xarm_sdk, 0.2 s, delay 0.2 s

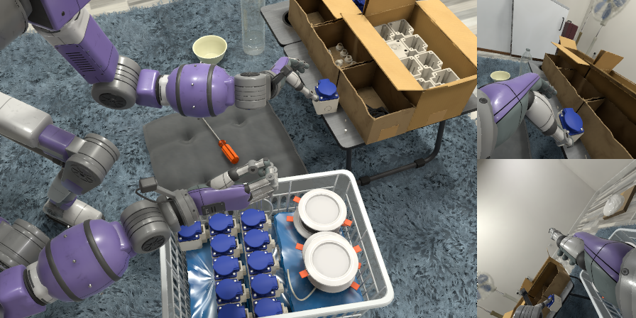R 529 197 508, -4 100 0, 100 4 0, 0, tips 65 96 79, 23 80 105, 5 84 111, -13 78 106. L 519 550 361, 64 46 -62, 59 -81 0, 92, tips 15 7 124, 21 -100 126, 4 -101 125, -13 -101 122. Camera 751 -225 1166, -29 50 -82, 89 44 -4
right.set_servo_cartesian([529.5, 196.7, 507.6, -20.1, -89.8, -67.8])
right.set_gripper_position(0)
right.move_thumb(64.7, 95.8, 79.4)
right.move_index(22.8, 80.2, 104.9)
right.move_middle(4.7, 83.8, 111.2)
right.move_ring(-13.4, 78.2, 105.5)
left.set_servo_cartesian([519.5, 550.0, 361.3, 179.8, -52.0, 36.0])
left.set_gripper_position(815)
left.move_thumb(15.5, 6.8, 124.3)
left.move_index(20.9, -99.9, 125.5)
left.move_middle(3.8, -100.6, 125.5)
left.move_ring(-12.9, -100.7, 121.8)

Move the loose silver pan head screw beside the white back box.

right.set_servo_cartesian([529.4, 196.5, 507.6, -25.7, -89.8, -62.2])
right.move_thumb(64.0, 96.0, 79.4)
right.move_index(22.8, 80.1, 104.9)
right.move_middle(4.7, 83.7, 111.2)
right.move_ring(-13.2, 78.8, 105.8)
left.set_servo_cartesian([509.8, 543.4, 374.6, 180.0, -52.1, 35.8])
left.set_gripper_position(814)
left.move_thumb(15.5, 6.9, 124.3)
left.move_index(20.8, -100.5, 125.2)
left.move_middle(3.8, -100.4, 125.5)
left.move_ring(-12.8, -100.9, 121.8)
